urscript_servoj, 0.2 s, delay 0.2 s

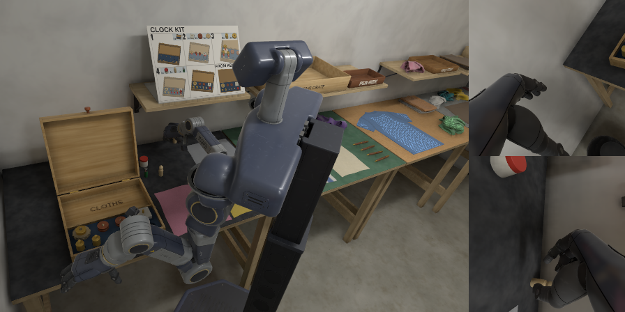R joints 17 18 12 84 4 -54 -59, 544 -442 66, 15 -55 -82, 96 27 0, 22, tips 15 21 124, 15 73 125, 7 44 74, -10 40 66, -21 39 60. L joints 2 9 50 136 11 -108 -22, 309 381 195, 1 0 -100, -91 -42 0, 96, tips 15 12 123, 21 -106 124, 4 -106 125, -13 -107 122, -28 -104 102. Torso joints 614. Base. Camera -90 742 996, 21 -78 -59, -92 -36 15
servoj([0.2950, 0.3194, 0.2156, 1.4700, 0.0641, -0.9392, -1.0301]) # right
rq_move(196) # right
set_thumb([0.015, 0.021, 0.124]) # right
set_index([0.015, 0.073, 0.125]) # right
set_middle([0.007, 0.044, 0.074]) # right
set_ring([-0.010, 0.040, 0.066]) # right
set_little([-0.021, 0.039, 0.060]) # right
servoj([0.0295, 0.1514, 0.8794, 2.3716, 0.1941, -1.8840, -0.3842]) # left
rq_move(0) # left
set_thumb([0.015, 0.012, 0.123]) # left
set_index([0.021, -0.106, 0.124]) # left
set_middle([0.004, -0.106, 0.125]) # left
set_ring([-0.013, -0.107, 0.122]) # left
set_little([-0.028, -0.104, 0.102]) # left
set_torso([0.614])
set_base([0.000, 0.000, 0.0000])

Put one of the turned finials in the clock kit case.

servoj([0.3802, 0.4433, 0.2298, 1.2706, 0.1288, -0.8723, -1.1578]) # right
rq_move(197) # right
set_index([0.015, 0.072, 0.125]) # right
servoj([0.0302, 0.1509, 0.8801, 2.3723, 0.1950, -1.8846, -0.3849]) # left
set_base([0.000, 0.000, -0.0001])
